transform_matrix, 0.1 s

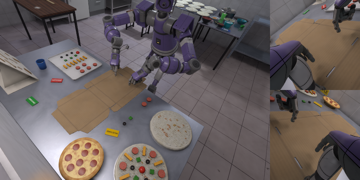R 548 -44 38, -6 10 -99, 88 47 -1, 48, tips 15 4 124, 16 90 125, 6 44 74, -10 41 66. L 546 137 38, -5 -11 -99, -90 43 0, 48, tips 15 -4 124, 15 -90 126, 6 -43 74, -10 -40 66. Base. Camera 1192 542 759, -59 -36 -72, -62 77 12
right matrix: -0.463 0.885 -0.059 0.548 0.879 0.466 0.095 -0.044 0.112 -0.008 -0.994 0.038; gripper: 0.048; thumb: 0.015 0.004 0.124; index: 0.016 0.090 0.125; middle: 0.006 0.044 0.074; ring: -0.010 0.041 0.066
left matrix: -0.425 -0.904 -0.051 0.546 -0.898 0.428 -0.105 0.137 0.117 0.001 -0.993 0.038; gripper: 0.048; thumb: 0.015 -0.004 0.124; index: 0.015 -0.090 0.126; middle: 0.006 -0.043 0.074; ring: -0.010 -0.040 0.066
base: 0.000 0.000 0.000

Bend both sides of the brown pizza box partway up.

right matrix: -0.608 0.793 -0.030 0.559 0.786 0.607 0.116 -0.056 0.110 0.047 -0.993 0.038; gripper: 0.032; thumb: 0.016 0.015 0.109; index: 0.016 0.079 0.109; ring: -0.010 0.040 0.067
left matrix: -0.589 -0.808 -0.026 0.560 -0.799 0.587 -0.127 0.149 0.118 -0.054 -0.991 0.038; gripper: 0.034; thumb: 0.016 -0.015 0.108; index: 0.016 -0.081 0.112
